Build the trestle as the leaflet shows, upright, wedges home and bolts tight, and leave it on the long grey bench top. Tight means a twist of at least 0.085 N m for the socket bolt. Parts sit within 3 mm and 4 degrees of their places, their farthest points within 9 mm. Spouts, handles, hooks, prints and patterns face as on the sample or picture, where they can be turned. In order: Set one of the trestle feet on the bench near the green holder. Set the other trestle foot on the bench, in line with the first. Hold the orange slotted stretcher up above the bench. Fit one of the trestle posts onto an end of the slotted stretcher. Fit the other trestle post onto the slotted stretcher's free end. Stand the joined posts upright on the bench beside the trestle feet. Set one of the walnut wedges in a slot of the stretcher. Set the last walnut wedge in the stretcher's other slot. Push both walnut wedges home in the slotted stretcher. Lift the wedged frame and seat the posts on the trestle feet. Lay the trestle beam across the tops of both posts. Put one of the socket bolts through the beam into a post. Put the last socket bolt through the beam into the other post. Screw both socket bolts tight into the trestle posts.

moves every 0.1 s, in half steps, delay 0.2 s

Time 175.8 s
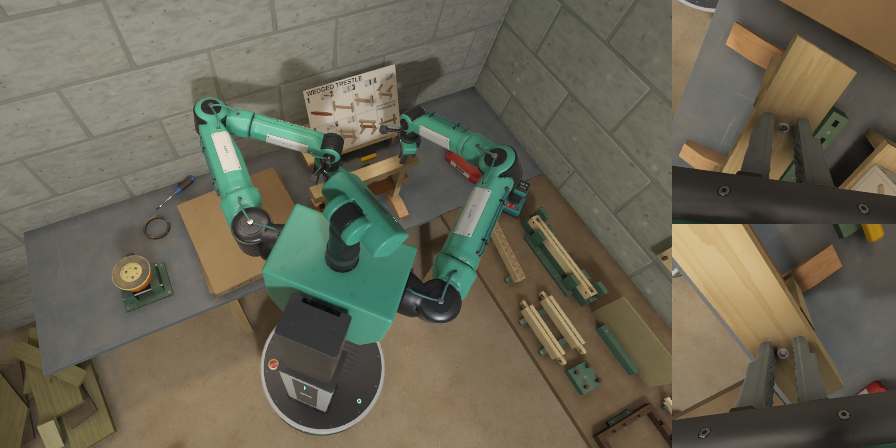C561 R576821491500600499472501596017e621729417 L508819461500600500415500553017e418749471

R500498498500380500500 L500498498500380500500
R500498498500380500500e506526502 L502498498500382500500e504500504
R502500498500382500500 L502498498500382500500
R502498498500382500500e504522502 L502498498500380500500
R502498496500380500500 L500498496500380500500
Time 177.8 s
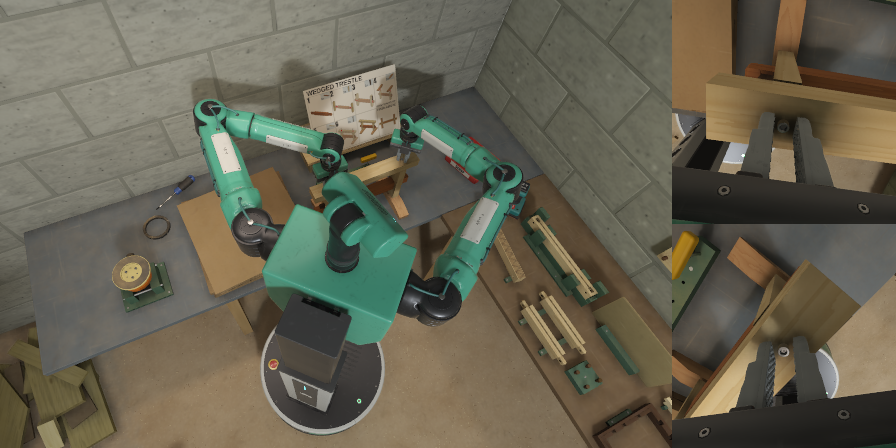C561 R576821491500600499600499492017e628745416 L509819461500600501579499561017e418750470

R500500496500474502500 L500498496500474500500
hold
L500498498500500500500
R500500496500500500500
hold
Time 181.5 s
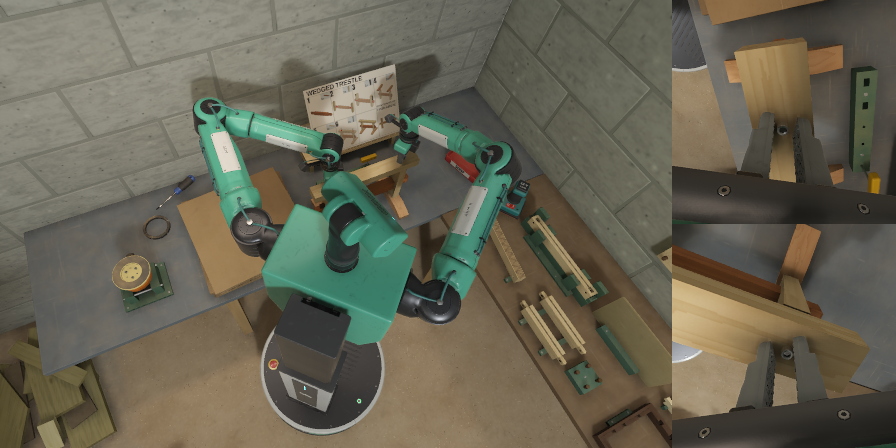C561 R576821491500600499556501583017e618725418 L508819461500600500486500599017e418748470

R502500498500408500500 L502498496500408500500
R500500496500384500500e514528502 L502500498500386502500e504500502
R502500496500378500500 L500500498500380502500
R500500496500378500500e512530502 L500498498500380500500
R500498498500380500500 L500498496500380500500e500504500
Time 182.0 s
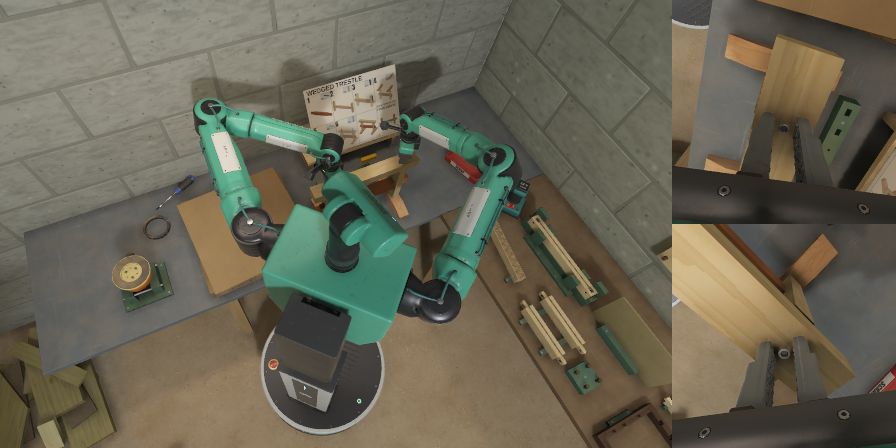C561 R576821491501600499505501600017e620727417 L508819461500600500436500577017e418748471

R500498498498380500500 L500498496500380500500
R502498498500380500500e508526502 L502498498500382500500e502500502
R502500496500382500500 L502498498500382500500
R502498496500382500500e506522502 L502498498500380500500
R502498496500380500500 L500498496500380500500
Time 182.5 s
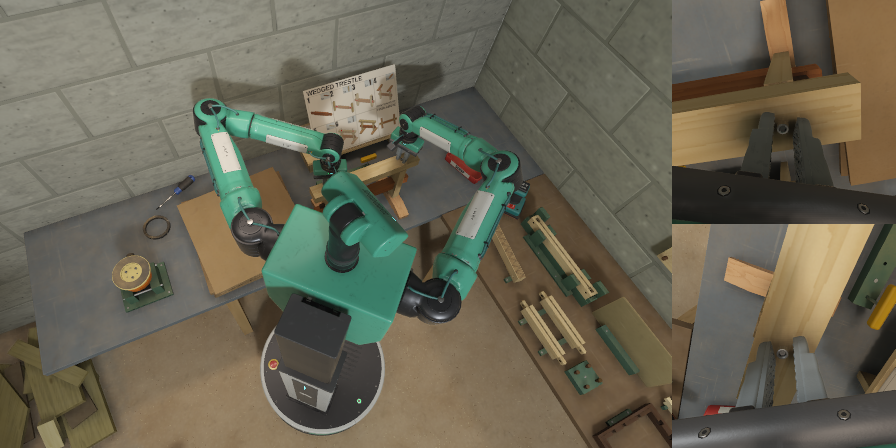C561 R576821491501600500408501540017e624734417 L508819461501600500405500469017e418749470

R500498498500380500500e504520502 L500498498500380500500e502502498
R500498498500380500500 L500498498500380500500
R500498498500380500500e502518502 L500498498500380500500
R500498496500382500500 L500498496500382500500
R500498498500382500500e500516502 L502498496500382502500e506502504
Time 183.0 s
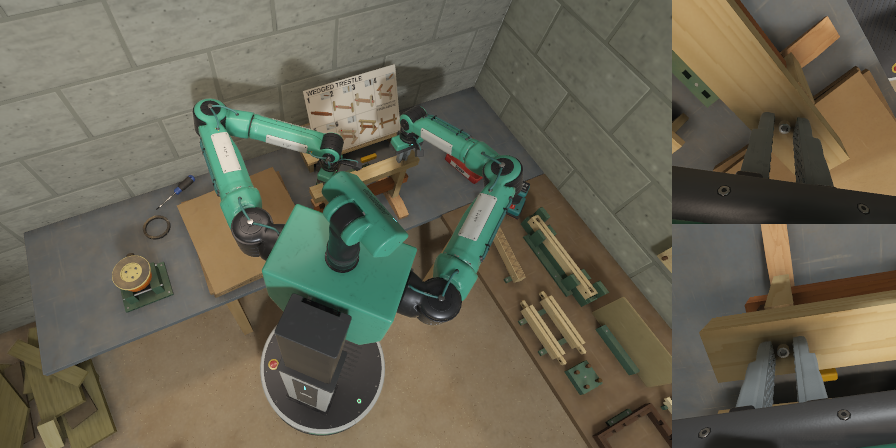C561 R576821491500600499422500437017e626739417 L508819461501600500484500401017e417750470

R500500498500380500500 L502500498500380502500
R502498496500380500500e502514500 L502498498500380500500
R502498496500380500500 L500498498500380500500
R500498498500380500500e500510500 L500498496500382500500e502498500
R500498498500382500500 L500498498500382500500
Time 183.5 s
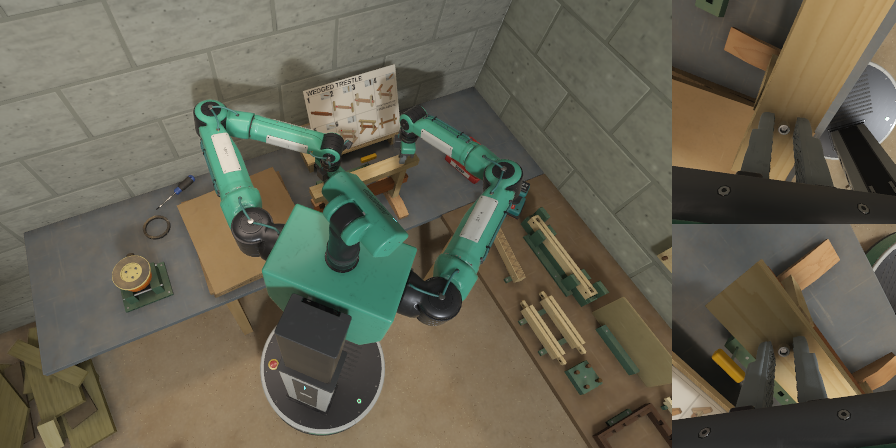C561 R576821491500600499520499402017e628743416 L509819461501600500580499440017e417751470

R500498496500382500500e498514504 L500498498500380502500
R500500496500380502500 L500500496500380502500
R500498498500380502500e500510500 L502498496500380500500
R502498498500380500500 L502498498500380500500
R500498496500388500483 L500498498500390500483e506500500
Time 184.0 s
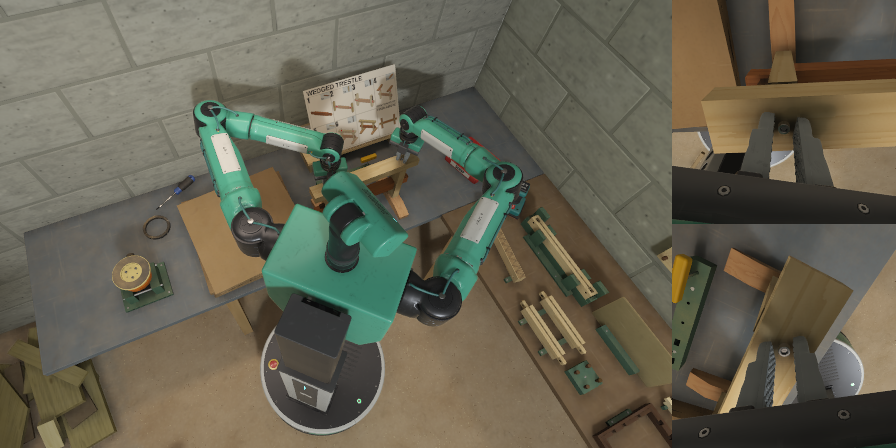C561 R576821491500600499596500472017e628745416 L508819461500600500590500543017e417752470

R500498496500430500500e498508502 L500498498500430502500
R500498498500474500500 Le506502502
L502496498500496500500
hold
hold
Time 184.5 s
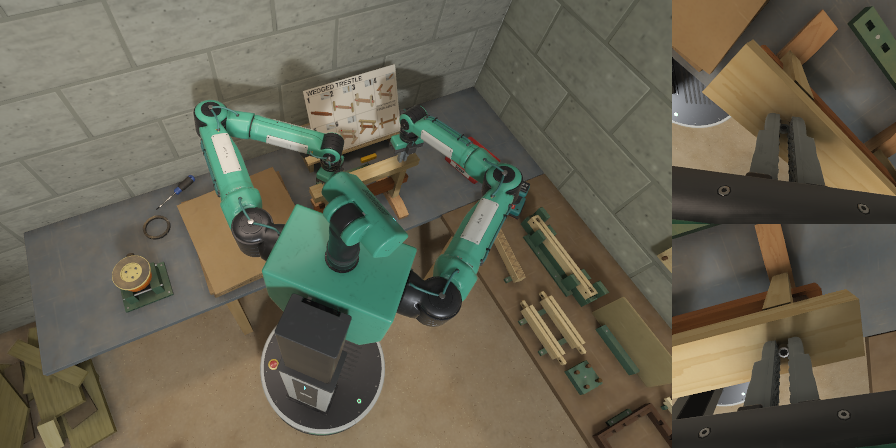C561 R577821491501600499594500535009e628747416 L509819461500600500547500588008e417752470

hold
hold
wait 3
R500500496502548500500 L500496496500548500500
R500500496502596500500e498496500 L500496496500596500500
R500498496502616500500 L500496498500616500500
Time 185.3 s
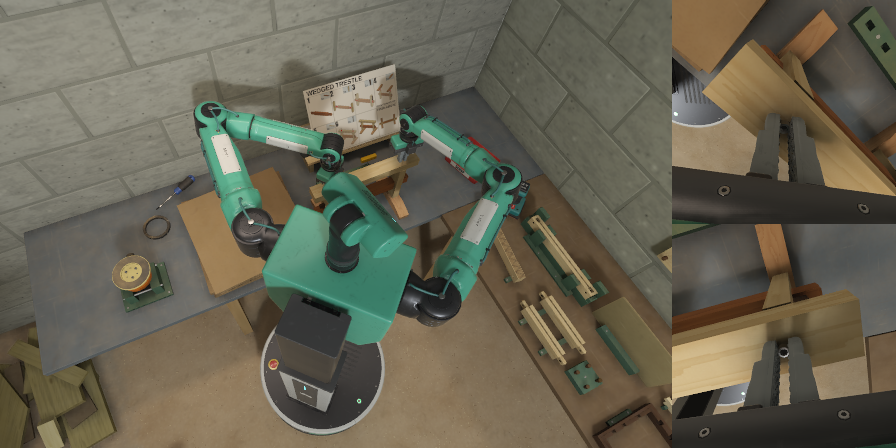C561 R576821491501600499597499523009e628747416 L508819461500600500558500582008e417752470

R500498498500614500500 L500496498500612500500e504494500
R500498498500588500500e494496504 L502494498500588500500
R500498498500558500500 L502494498500560500500
R500498498500542500500 L502496498500544500500
R500498496500540500500 L500498496502538498500
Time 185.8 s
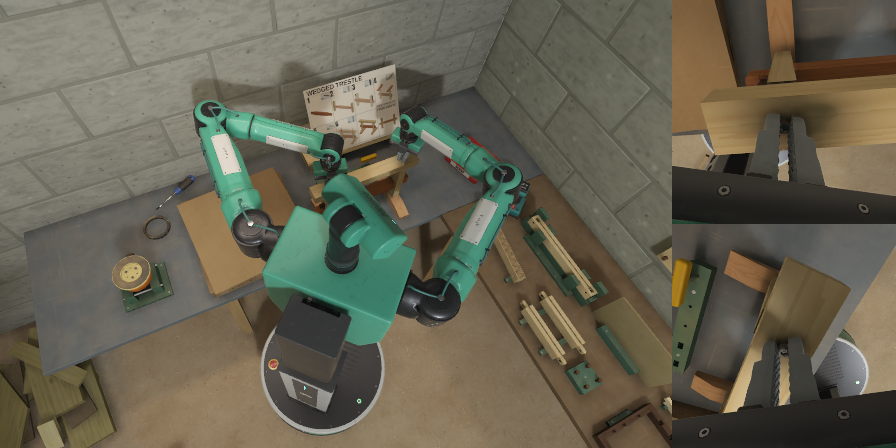C561 R576821492500600499581499441009e628744416 L508818461500600500600500510008e418750471

R500498496502538500500 L500496496500538500500
R500498496500544500500e494498504 L500496498500544500500
R502498496500572500500 L502496498500572500500
R500498498500600500500e492490504 L502496498500600500500
R500498496500614500500 L502496496500616500500
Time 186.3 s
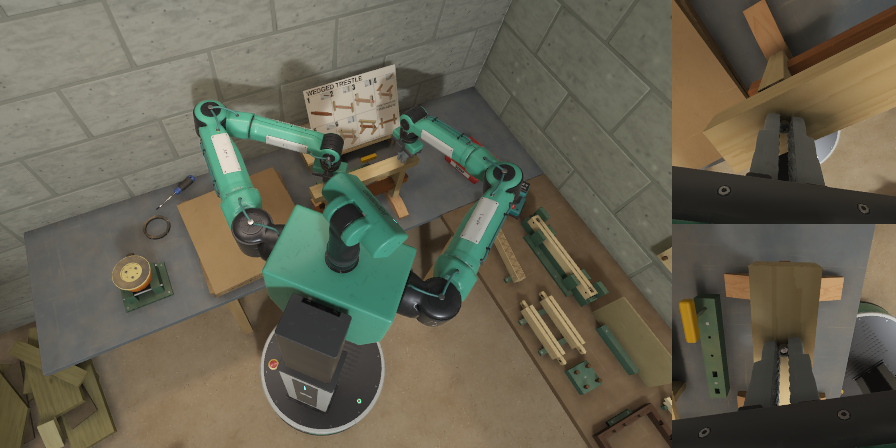C561 R576821491500600499547499412009e628744416 L508819461500600500594500465008e417751470

R500498496500618500500e490488506 L500496496500620498500
R500498496500620500500 L500496496500620498500
R500498498500620500500e490490506 L500496498500618500500e502496498
R502498498500620500500 L502494498500618500500
R502498496500620500500e488488506 L502494498500620500500
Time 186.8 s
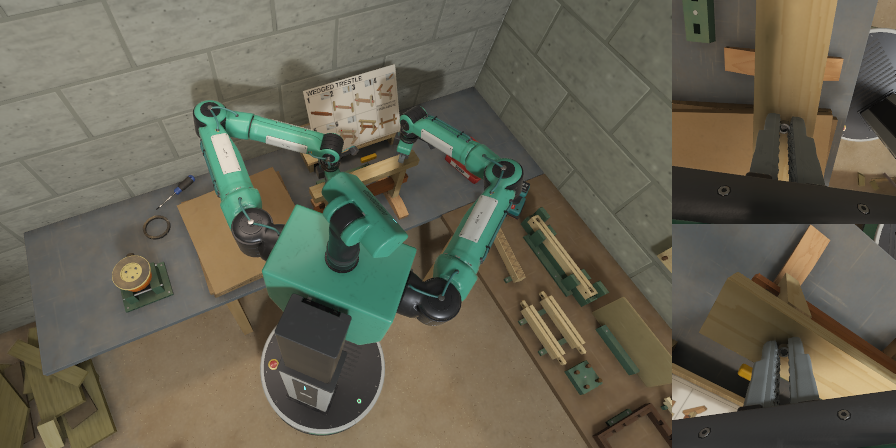C561 R576821491500600500454500411009e627740416 L508819461500600500525500403008e417751470

R500498496500620500500 L502496498500620500500
R500498496500618500500e488488506 L500496496500620500500e502494500
R500498496500618502500 L502494496500620500500
R500498496500620502500e486484506 L502494496500620500500
R500498496500620500500 L502494498500620500500
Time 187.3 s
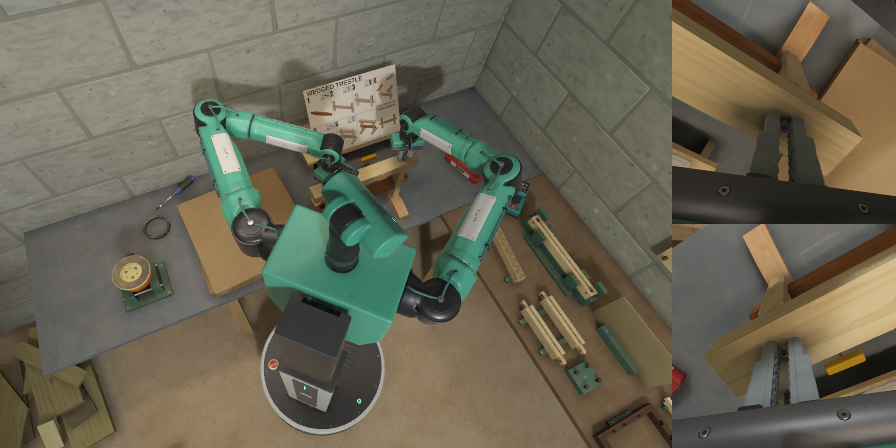C561 R576821491501600500400501499009e625736417 L508819461500600500426500433008e417750470

R500498496500614500500 L502494498500614500500e504496502
R500498496500586500500 L502494498500588500500
R502498496500490500500 L502498496500492500500
R502498496500460500500
hold
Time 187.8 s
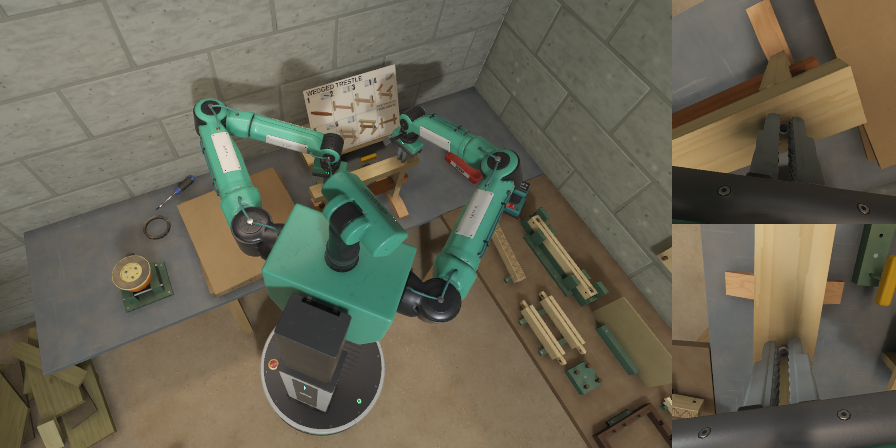C561 R576821491501600499430501571009e623732417 L508819461500600500400500506008e418750471

hold
L500498498
R500498496500502500500
R500498496500534500500e490496504
R500498496500572500500
R500498496500596500500e484484504
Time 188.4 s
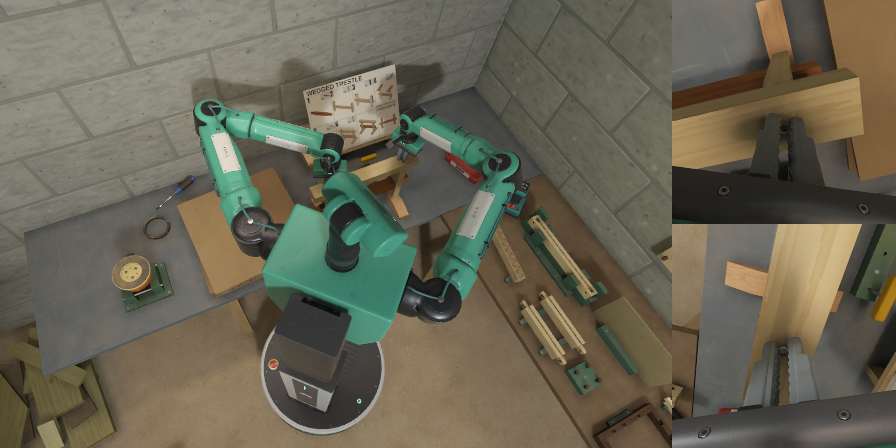C561 R577821491501600499430501571009e623732417 L508819461500600500400500497008e417750470

R500498496502602500500
R500498496502602498500
R500498496500600498500e484490506
R500498496500580500500
R502498498500554500500
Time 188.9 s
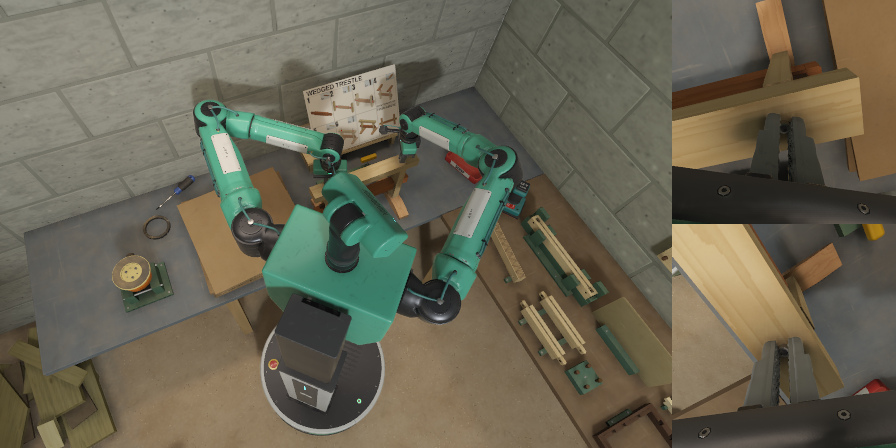C561 R576821491501600499512501599009e620727417 L508819461500600500400500497008e417751470

R502498496500482500500e500510504
hold
hold
hold
hold
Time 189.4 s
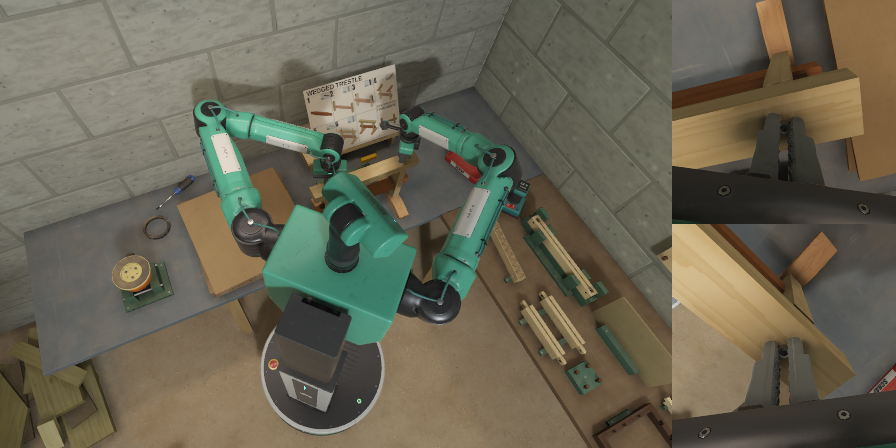C561 R576821491501600499517501598008e620727417 L508819461500600500400500497008e417751470

R500498498500500500510 L500498498500500500510
R500498498500500500509 L500498498500500500509
hold
hold
R500498496500484500500 L502498496500482500500
R502498496500444500500 L502498496500436500500
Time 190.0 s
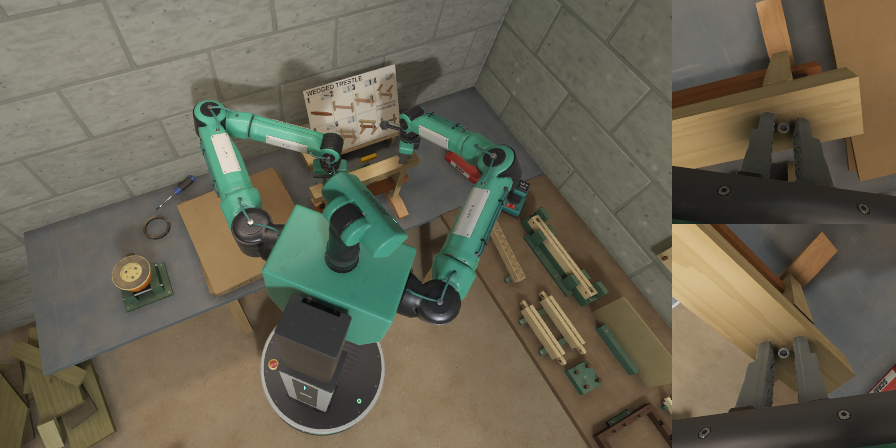C561 R576821491501600499517501598017e619727418 L508819461500600500400500497017e417751470

R502498496500412500500e510520500 L502498496502398502500
R502498498500398502500 L500498498502382502500
R500498498498396502500e508524502 L500498498500380500500e502500498
R502498496498394500500 L500498498500380500500
R498498496500394500500e504520504 L500498498502398500500
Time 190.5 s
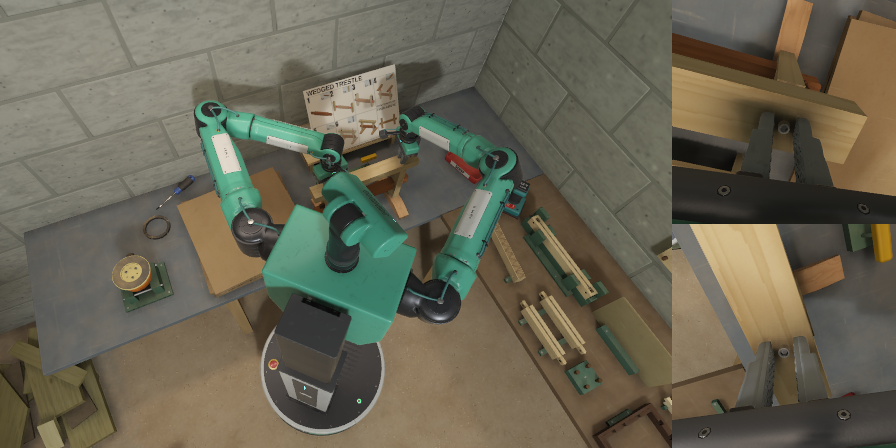C561 R576821491501600499464501593017e622731417 L508819461500600500421500439017e418752471

R500500496500396500500 L500498496502442500500
R500498498500396500500e504520502 L502498496500480500500
R502498498500396500500
R502498498498394500500e504518500
R502498496498394500500 L500498498
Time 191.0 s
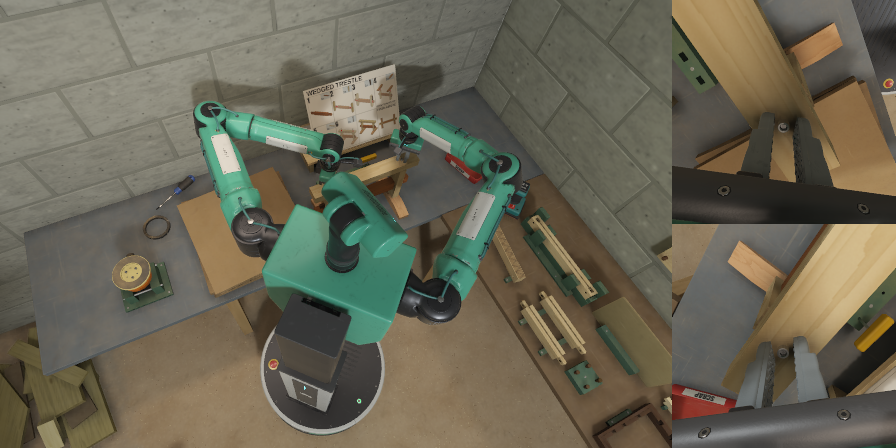C561 R576821491501600499401501515017e625736417 L508819461500600500479500402017e417752470

R500498496500410500483 L500498498500502500483
R500498496500450500500e498510504
hold
hold
R500498498500520500500 L500498498500518500500
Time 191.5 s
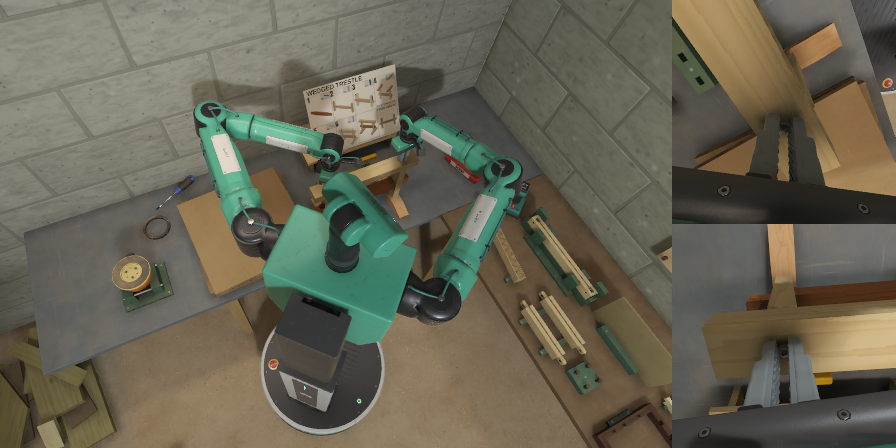C561 R577821491502600499415501447009e626738417 L508819461500600500478500402008e417752470

R500498498500564500500 L500498498500562500500
R500498498502602500500e490490504 L500498498500602500500e504496504
R500498498502618500500 L502498498500620500500
R500498496502622500500e488482504 L502498496500622498500
R500498498502622500500 L500498496500622498500
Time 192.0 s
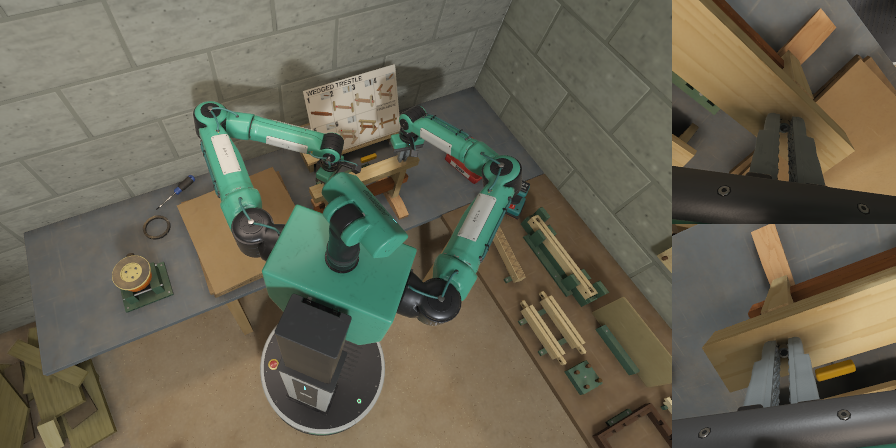C561 R577821491501600499401501485009e625737417 L508819461500600500442500419008e417752470

R500498498502622500500e486482504 L500498498500622500500e502494502
R500498498502622500500 L500498498500622500500
R500498496502622500500 L500498498500622500500
R500498496502622500500e482482505 L500498498500622500500e504498502
R500498498502622500500 L500498496500622500500
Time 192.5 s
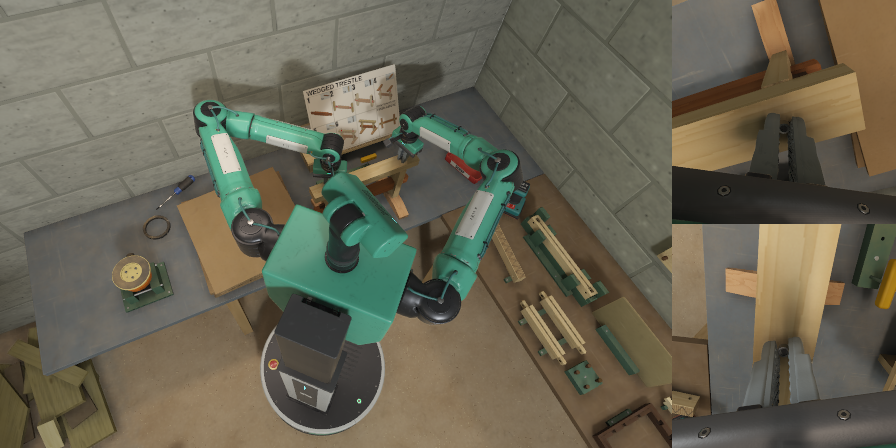C561 R577821491501600499442501581009e622732417 L508819461500600500401500515009e417751470

R500498498500622500500e478480505 L500498496500622500500
R500498496500604500500 L500498498500604500500
R502498496500560498500 L502498498500560500500
hold
hold
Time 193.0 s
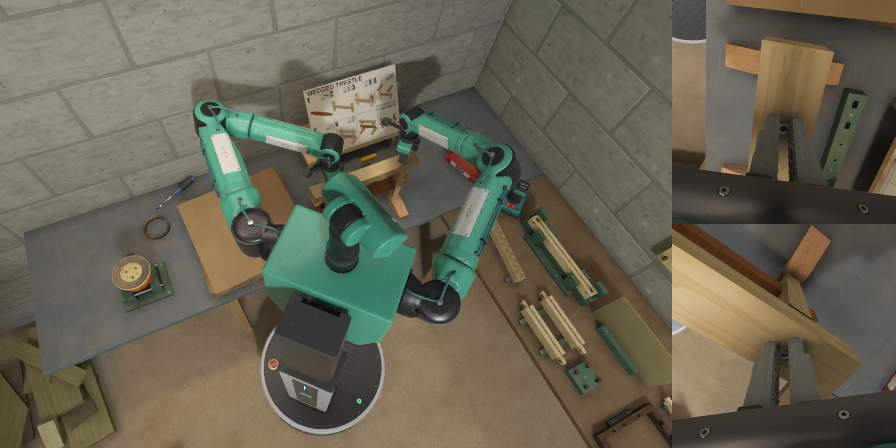C561 R576821491501600499542501591009e618726418 L508819461500600500465500594008e417750470

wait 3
L502500496
hold
hold
R502498496500500500525 L504500496500500500525
hold
L502500498
R500498498
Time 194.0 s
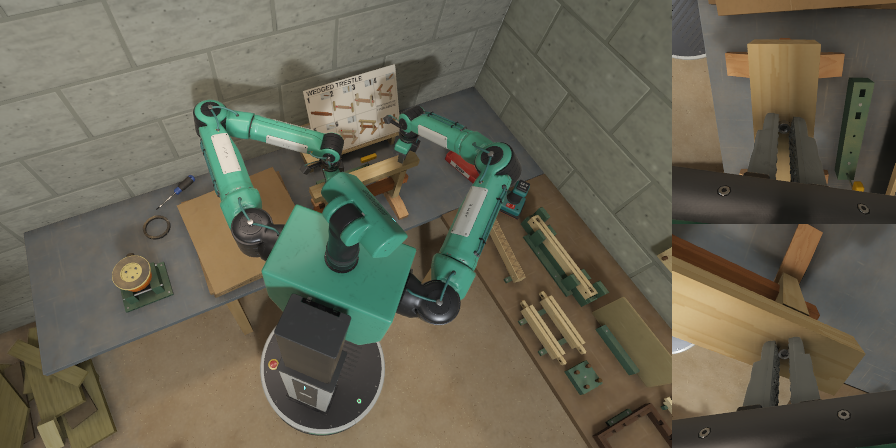C561 R577821491502600499550500587030e618725418 L509819461500600500473500596031e418751471

R500494498 L500496498
R500486498 L500488498
R500470496 L500472496
R496448488 L498450490e496472498
R493434476 L493432480e494464494
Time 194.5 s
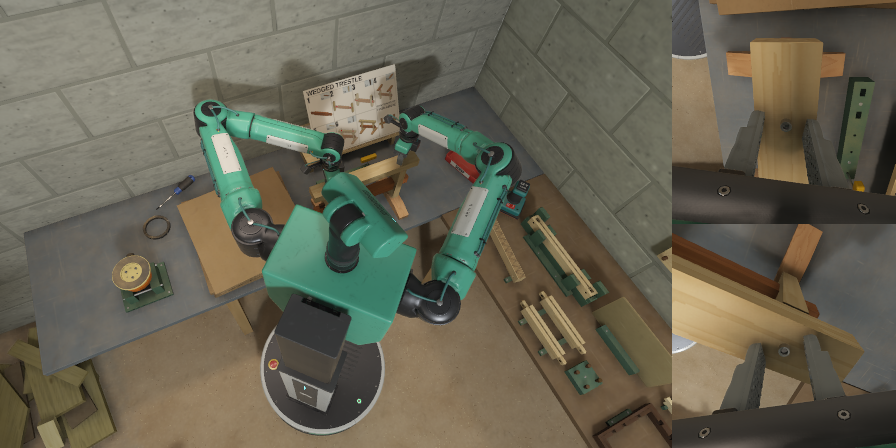C561 R577819491502600499550500587034e618724417 L509817461500600500473500596033e417750470

R487428460 L485426462e490460490
R483436453 L481436453e488470490
R487450462 L487452462
R491472476 L493472476
R496490490 L498488490
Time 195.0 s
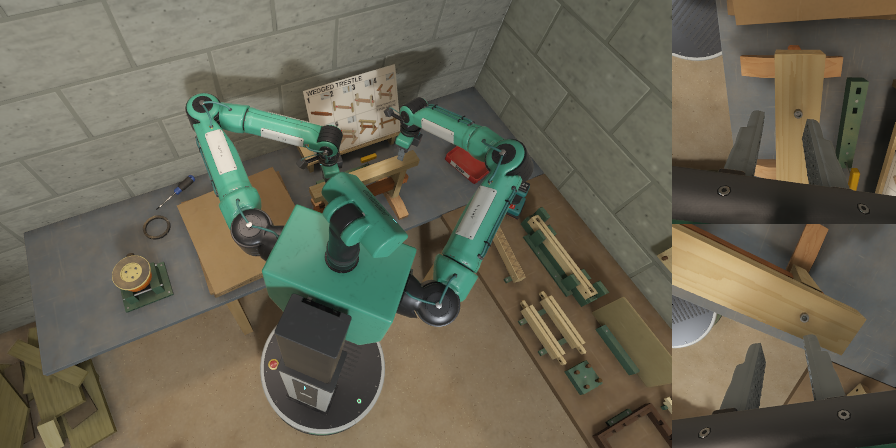C561 R574804485502600499550500587034e620714411 L506802454500600500473500596033e415742468

hold
hold
hold
hold
hold
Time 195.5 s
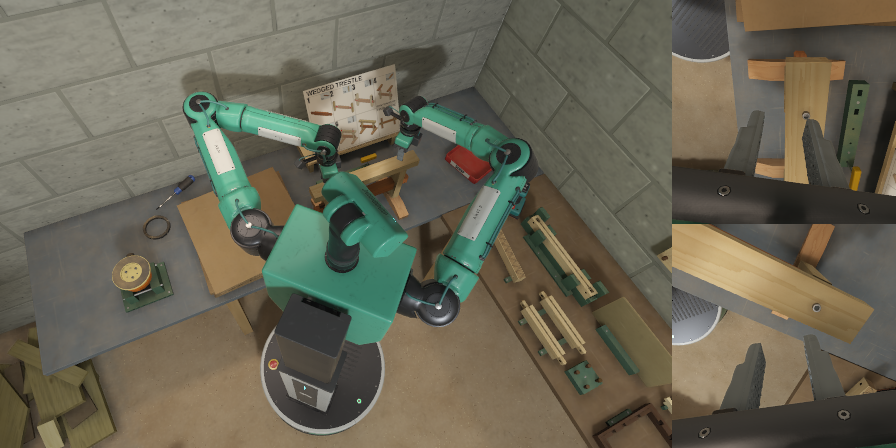C561 R573801482502600499550500587034e621711410 L505799452500600500473501596033e414740468

R502496496
hold
R502498496
hold
hold
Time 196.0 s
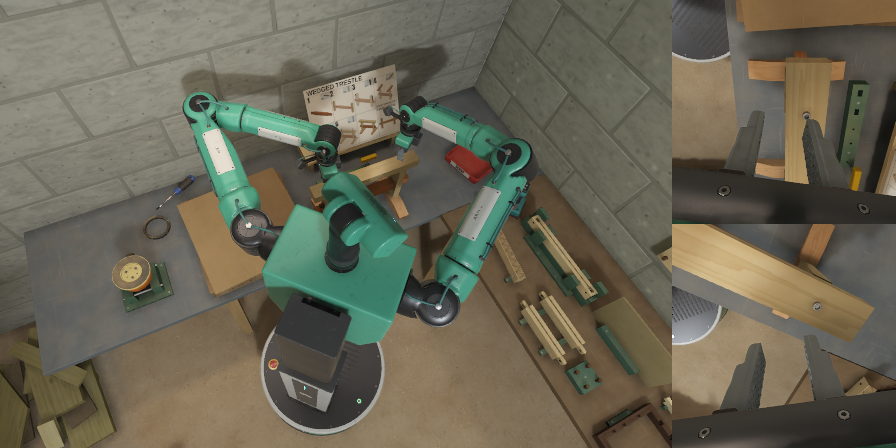C561 R573800482502600499550500587034e621711410 L505799452500600499473501596033e414740468

hold
hold
hold
hold
hold
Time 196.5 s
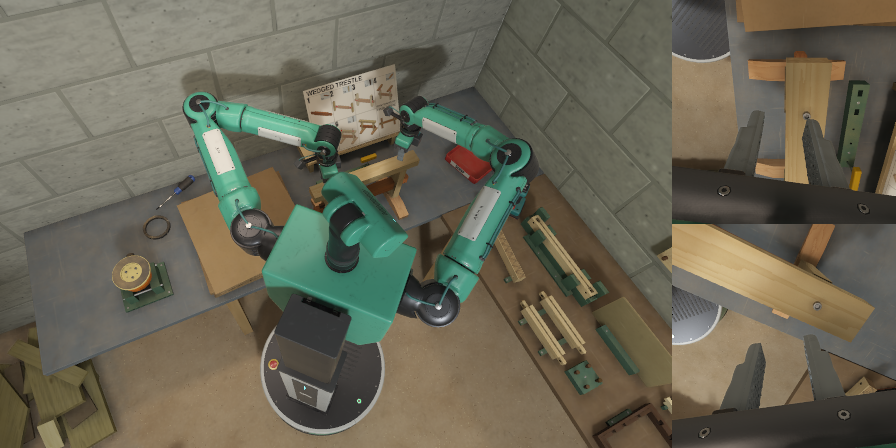C561 R573801482502600499550500587034e621711410 L505799452500600499473501596033e414740468

hold
hold
hold
hold
hold
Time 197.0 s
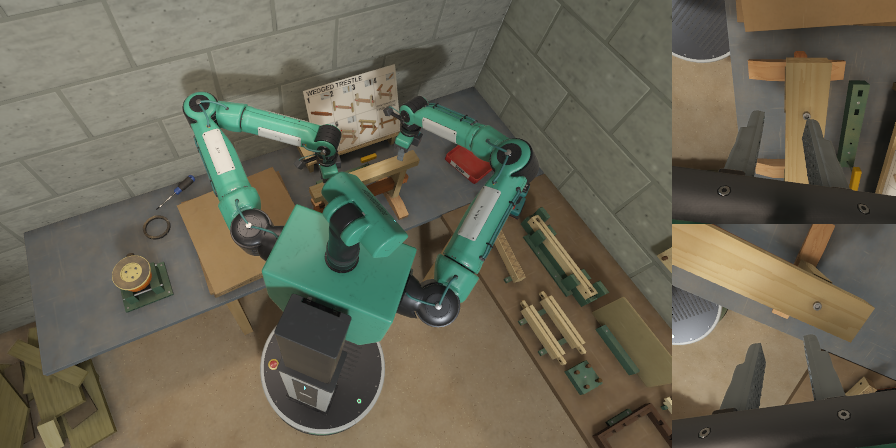C561 R573801482502600499550500587034e621711410 L505799452500600499473501596033e414740468

done
